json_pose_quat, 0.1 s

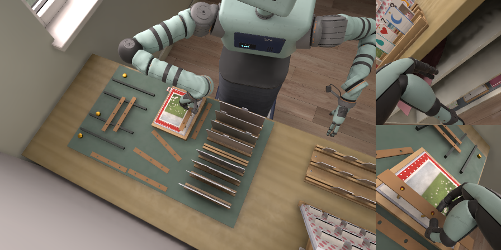R 409 -215 839, 13 24 -96, -21 -94 -26, 8, tips 15 24 91, 15 51 92, 5 38 54. L 287 383 721, -1 0 -100, -100 0 1, 81, tips 13 10 103, 18 -89 104, 3 -90 105. Base. Camera 839 -5 1832, -34 -19 -92, -26 96 -10
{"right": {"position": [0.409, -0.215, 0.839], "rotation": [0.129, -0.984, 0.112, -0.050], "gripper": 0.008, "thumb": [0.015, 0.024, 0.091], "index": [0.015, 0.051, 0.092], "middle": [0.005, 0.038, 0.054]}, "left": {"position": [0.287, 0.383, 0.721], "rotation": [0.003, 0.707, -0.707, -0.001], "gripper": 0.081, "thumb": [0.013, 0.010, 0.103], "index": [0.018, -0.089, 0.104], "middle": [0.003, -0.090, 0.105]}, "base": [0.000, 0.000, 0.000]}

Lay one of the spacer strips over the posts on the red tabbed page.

{"right": {"position": [0.408, -0.215, 0.837], "rotation": [0.129, -0.984, 0.112, -0.049], "gripper": 0.000, "thumb": [0.015, 0.028, 0.089], "index": [0.015, 0.049, 0.091]}}
